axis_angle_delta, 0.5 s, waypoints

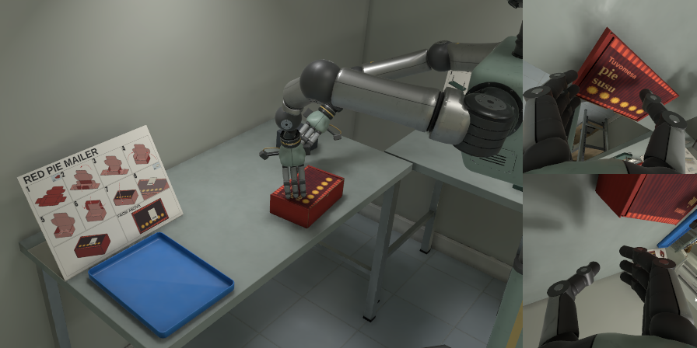R 706 -119 112, 32 62 -72, -44 77 47, 29, tips 0 -24 145, 23 23 147, 0 23 147, -23 23 147. L 592 82 122, -6 -17 -98, 55 -83 11, 92, tips 0 55 146, 23 -54 147, 0 -54 147, -23 -54 147. Base. Camera -133 1375 1051, 47 -71 -52, -83 -56 2

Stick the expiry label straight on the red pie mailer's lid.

right position: -2.0 -9.3 -0.4; rotation: 0.35 0.19 -0.92 38.5; gripper: 2.9; thumb: 0.0 0.0 0.0; index: 0.0 0.0 0.0; middle: 0.0 0.0 0.0; ring: 0.0 0.0 0.0
left position: 2.0 4.2 -1.2; rotation: -0.34 -0.22 -0.91 31.1; gripper: 12.6; thumb: 0.0 2.0 -0.1; index: 0.0 -1.9 -0.1; middle: 0.0 -1.8 0.0; ring: 0.0 -1.7 0.0
base: 0.0 0.0 0.0
